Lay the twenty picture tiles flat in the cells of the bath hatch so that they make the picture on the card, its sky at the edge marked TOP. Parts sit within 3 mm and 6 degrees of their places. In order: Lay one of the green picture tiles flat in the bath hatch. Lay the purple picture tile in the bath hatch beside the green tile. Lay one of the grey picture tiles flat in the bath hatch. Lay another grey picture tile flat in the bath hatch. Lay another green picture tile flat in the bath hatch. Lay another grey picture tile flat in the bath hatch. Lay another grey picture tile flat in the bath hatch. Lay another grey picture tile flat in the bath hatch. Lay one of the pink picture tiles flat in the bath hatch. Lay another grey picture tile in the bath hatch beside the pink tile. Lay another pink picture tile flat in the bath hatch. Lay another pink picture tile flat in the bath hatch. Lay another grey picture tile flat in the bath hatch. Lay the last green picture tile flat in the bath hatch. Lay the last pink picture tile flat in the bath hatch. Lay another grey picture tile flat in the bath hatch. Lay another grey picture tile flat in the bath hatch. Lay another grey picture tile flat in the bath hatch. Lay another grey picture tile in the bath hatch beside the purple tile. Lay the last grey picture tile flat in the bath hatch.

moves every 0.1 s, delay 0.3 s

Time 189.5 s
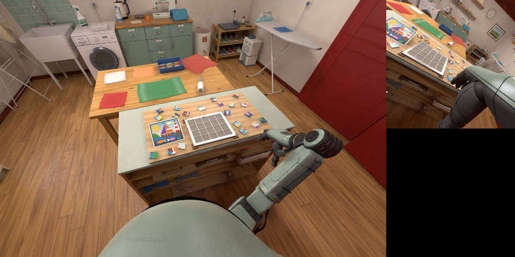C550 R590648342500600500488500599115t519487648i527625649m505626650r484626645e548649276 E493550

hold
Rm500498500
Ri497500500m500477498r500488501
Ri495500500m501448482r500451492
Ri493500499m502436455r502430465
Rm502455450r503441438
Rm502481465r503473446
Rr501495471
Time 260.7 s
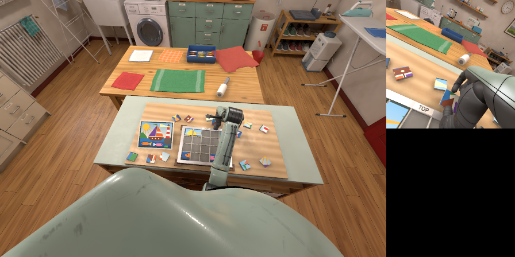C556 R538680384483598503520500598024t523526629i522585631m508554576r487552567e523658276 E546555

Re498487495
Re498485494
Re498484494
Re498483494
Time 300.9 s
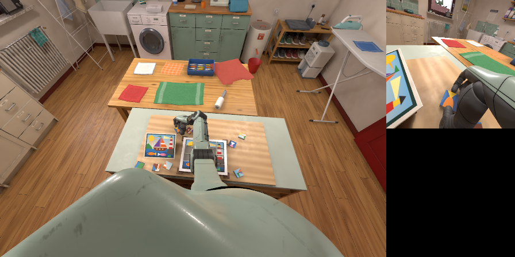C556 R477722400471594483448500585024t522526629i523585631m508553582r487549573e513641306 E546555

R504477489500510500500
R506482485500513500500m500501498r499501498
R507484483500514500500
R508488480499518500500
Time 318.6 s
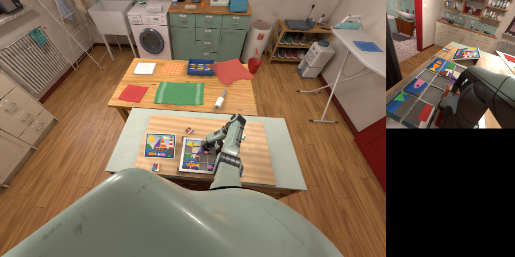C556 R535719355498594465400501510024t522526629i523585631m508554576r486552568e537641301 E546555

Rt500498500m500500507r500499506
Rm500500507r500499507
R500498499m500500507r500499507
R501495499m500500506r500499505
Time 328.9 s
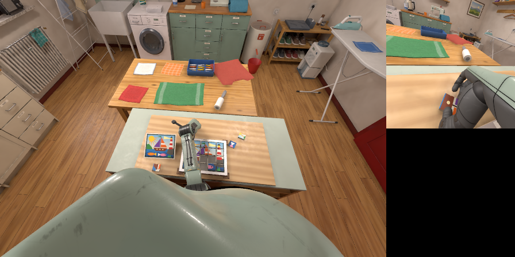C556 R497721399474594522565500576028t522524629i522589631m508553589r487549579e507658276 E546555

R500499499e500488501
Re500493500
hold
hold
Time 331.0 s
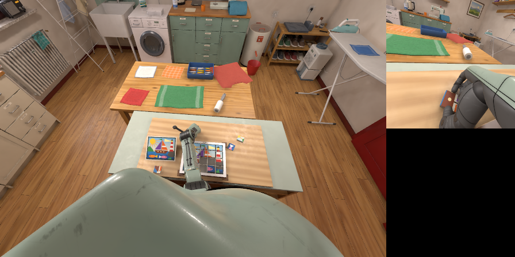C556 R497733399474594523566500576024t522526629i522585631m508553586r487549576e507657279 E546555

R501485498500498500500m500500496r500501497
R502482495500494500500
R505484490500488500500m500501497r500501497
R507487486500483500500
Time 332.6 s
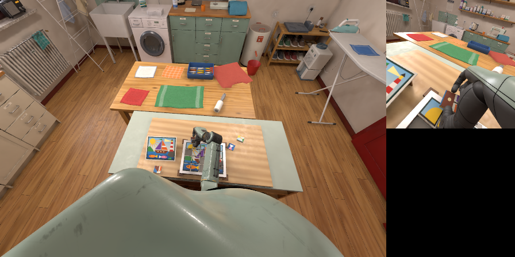C556 R506723378466594497488499599024t523526629i523585631m508554576r487551567e517662266 E546555

R512500473499467500500
R512500472499467500500
R512500471498467500500
R512501471498467500500
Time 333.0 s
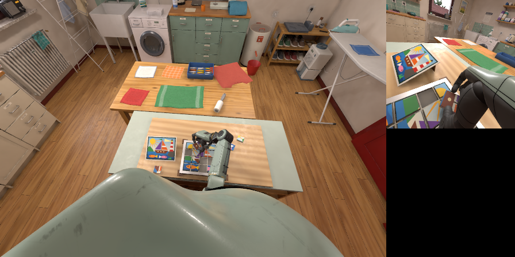C556 R511723366472594482444499583024t523526629i523585631m508554576r487551567e522659272 E546555

R511501472499467500500
R510503475499471499500
R508505479498476499500
R505505487498485499500
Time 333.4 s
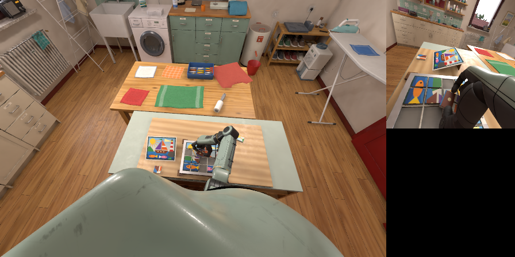C556 R516723353483594471411498546024t523526629i523585631m508554576r487551567e527656280 E546555

R502505494499493499500
R501504497
hold
hold
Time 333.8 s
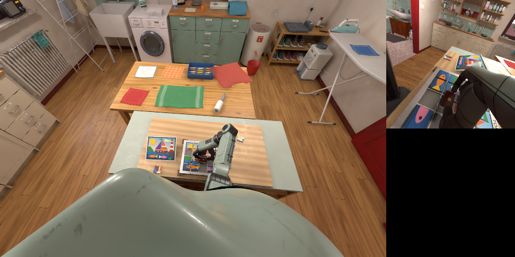C556 R520725344494594467401498513024t523526629i523585631m508554576r487551567e528654285 E546555

R500503501499499500500
R500506501498499500500
R500507501
R500506500t500508497i501492497
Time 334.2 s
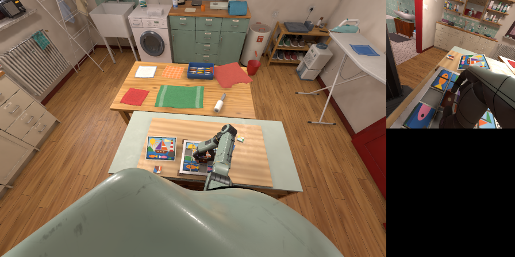C556 R521726343496594466401499510024t523526629i523585631m508554576r487551567e527653285 E546555

R500504499t500503499i500497499
Rt500499500i500501500
R500501500
Rt500498500i500501500
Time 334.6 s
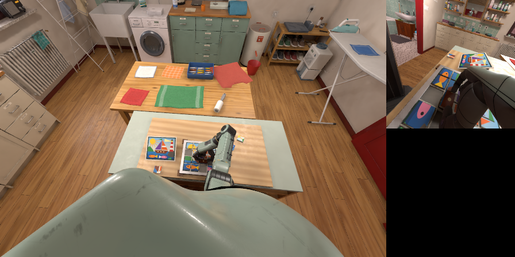C556 R521729343496593464400499510024t523526629i523585631m508554576r487551567e528652287 E546555

Rt500497500i500504500m500499504r500499504
Rm500499508r500498506
R500499500t499499499m500498509r500499506
R500497500i499500499m500500507r500499507
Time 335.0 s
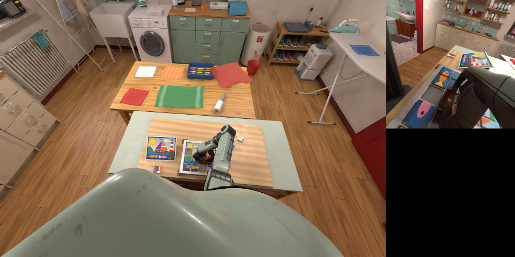C556 R521729343496593465400499510026t523525629i523586631m508554576r487551567e528652288 E546555

R501495500500501500500m500500505r500499506
R507493504500505500500r500499505
R514491510500511500500m500500502
R525491517500519500500
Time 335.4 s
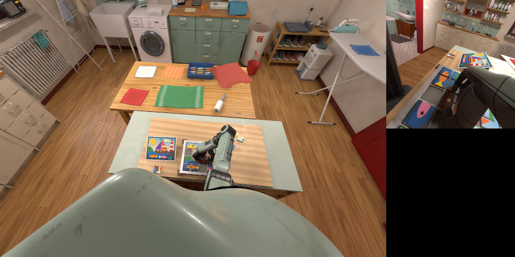C556 R521729343496594465400499510028t522523629i522589631m508552586r487549574e528652288 E546555

R536493523500527500500m500500501r500500501
R541497526500531499500
R542499526500532499500
R541500526501532499500
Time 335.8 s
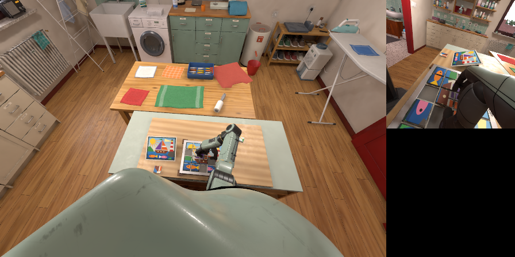C556 R527725348490593466404500526028t522523628i522589630m508552589r487548579e532652287 E546555

R541500525501533499500
R541500524501533499500
R541500523501532499500
R540501523501532499500
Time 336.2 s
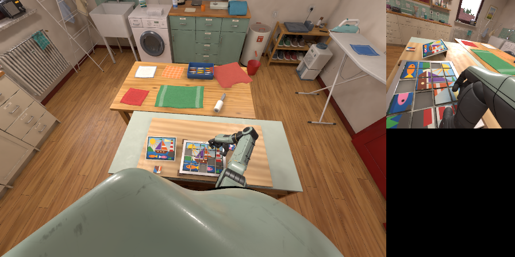C556 R544724360476593474427500568028t522523628i522589630m508552589r487548580e541649287 E546555

R540501523501533499500
R540501522500533499500
R539501522500533498500
R538502522501533498500
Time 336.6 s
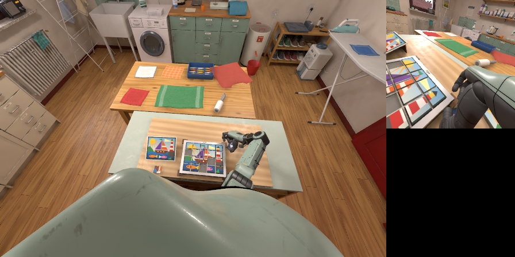C556 R562724371466593489469500595028t522523628i522589630m508552589r487548580e545649284 E546555

R536504521501531498500
R529507517500525498500
R520508512500518499500
R510508507501511499500
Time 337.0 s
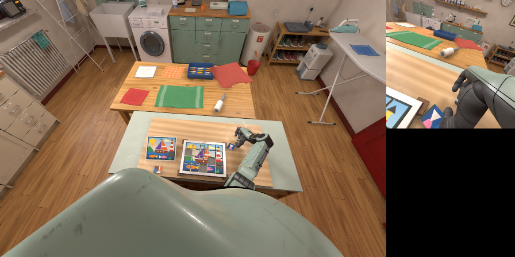C556 R580725381465594506518501598028t522523628i522589630m508552589r487548580e547649283 E546555

R503506503
R500504500
hold
hold
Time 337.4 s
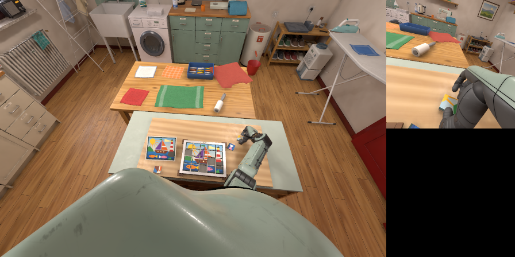C556 R590728387469594515546501589028t522523628i522589630m508552589r487548580e548647285 E546555

hold
R499505500
R499509499499501500500
R499509500
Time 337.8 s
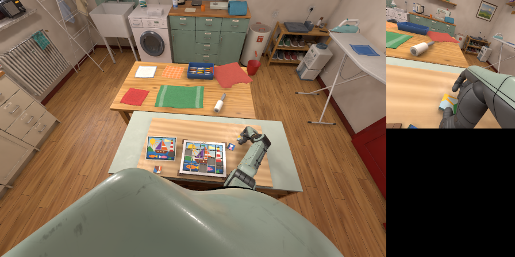C556 R590729387470594516546500589028t522523628i522589630m508552589r487548580e548647285 E546555

R500508500t500501500i500498500
R500505500t501504500i501495500
R500502500t501508500i501492500
Rt501510500i501495500
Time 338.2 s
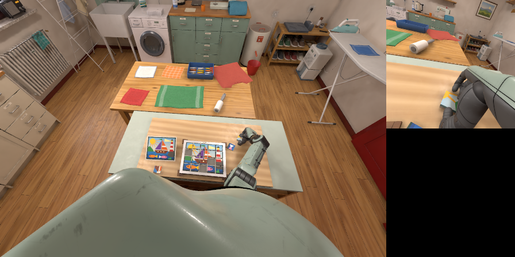C556 R590732387469594515547501588028t522523628i522589630m508552589r487548580e548647286 E546555

Rt500501499i500499499
R500501500t500504498i500495497m500500497r500500497
Rt500507497i501491496m500499496r500500496
Rt501509498
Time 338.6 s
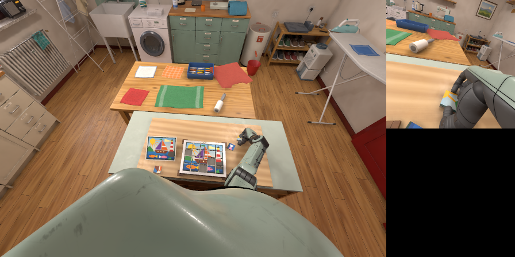C556 R590733387470594515547501588023t522527629i523585631m508552589r487548580e549646287 E546555

Rt501510498i502489497m500500496r500500497
R500500500m500500496r500500497
R500496500t500510497m500500496r500500497
R499492500i501490496m500500496r500501497
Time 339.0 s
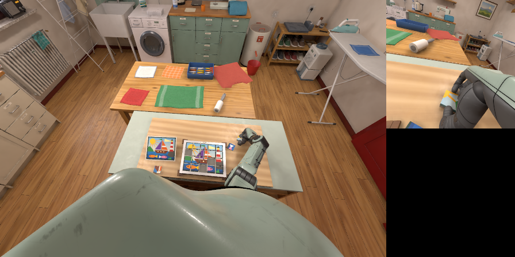C556 R590733387470594515547501588023t522526629i522585630m508551586r487549576e549646287 E546555

R496486500500501500500m500500496r500501497
R491481498500503500500
R481483496500507500500m500501497r500501497
R472486495500510500500
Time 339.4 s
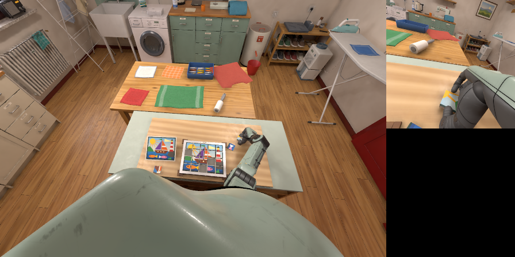C556 R590731387470594515547501588023t522526629i522585631m508552580r487549572e548647286 E546555

R465491493500513500500
R460496492500515500500m500501499r500501498
R458500491500515500500
R457500491500515500500
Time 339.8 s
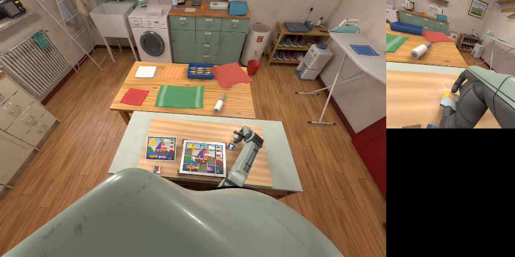C556 R580724385472594519558501582024t522526629i522585631m508553577r487550569e538654278 E546555

R457500490500515500500
R457500490500515501500
R457501490500515501500
R457501489500515500500
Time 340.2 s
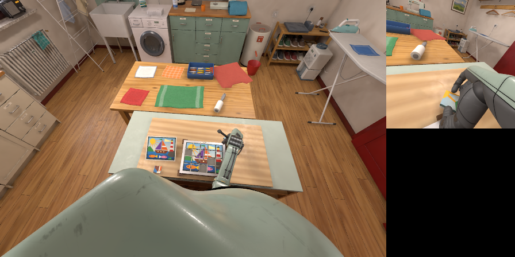C556 R562723382478594525575500566024t522526629i522585631m508554576r487551567e524661266 E546555

R455500488500516500500
R453500487500516501500
R451500485500517501500
R450501484499517501500
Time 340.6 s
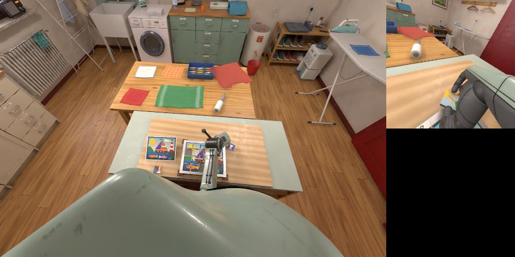C556 R543723377485594530589500546024t522526629i522585631m508554576r487551567e515664258 E546555

R449501483499517501500
R449501482499517501500
R450502480499517501500
R455504481499516501500
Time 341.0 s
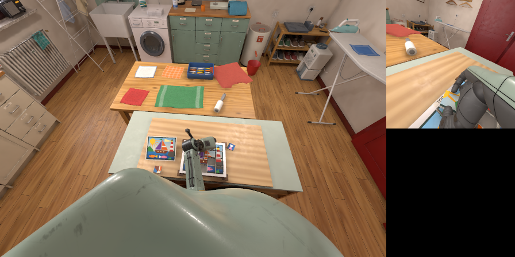C556 R521723370493594534598500522024t522526629i522585631m508554576r487551567e510664255 E546555

R463506484498513501500
R475507489498508501500
R488506495499504501500
R496504499
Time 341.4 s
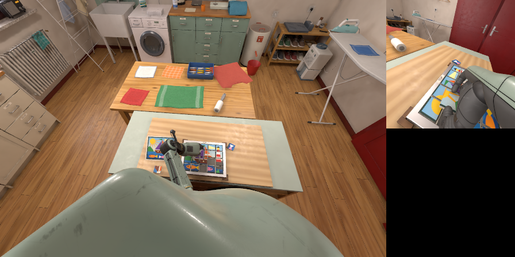C556 R501724362502594535600499497024t522526629i522585631m508554576r487551567e504663260 E546555

hold
R500501500499500501500
R500500500499500501500
hold
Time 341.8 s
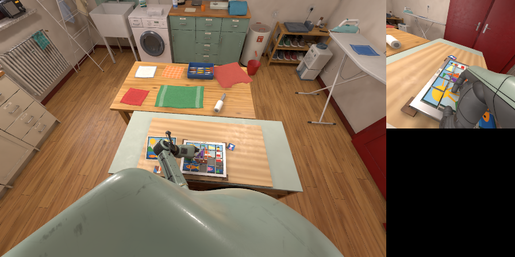C556 R496726360504594535600500491024t522526629i522585631m508554576r487551567e501662262 E546555

hold
R501502499
R501506499
R500508499501500500500
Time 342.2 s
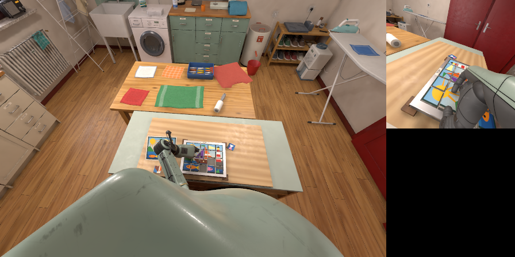C556 R496726360503594534600501491024t522526629i522585631m508554576r487551567e501662263 E546555

R500507500i502491497
R500505499t500505499i501495499
R500502500t500499500i499500500
R500501500i499501500
